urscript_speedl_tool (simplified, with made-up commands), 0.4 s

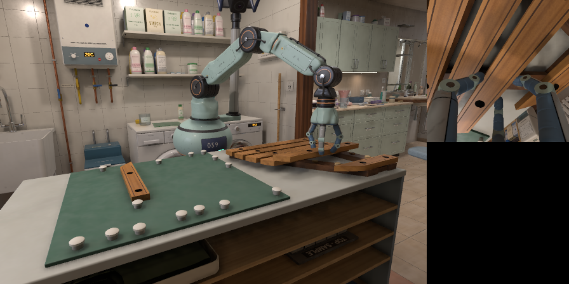R 388 223 857, -1 100 0, 50 0 -87, 54, tips 0 -35 148, 26 23 147, -30 19 147. Base. Camera 294, -1 21 98, 100 3 0

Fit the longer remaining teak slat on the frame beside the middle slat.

speedl(in_tool([0.063, 0.013, 0.019, 0.00, 0.00, 0.12]), a=5)
rq_move(184)
set_thumb([0.000, 0.000, 0.000])
set_index([0.000, 0.000, 0.000])
set_middle([0.000, 0.000, 0.000])
set_base([0.000, 0.000, 0.000])
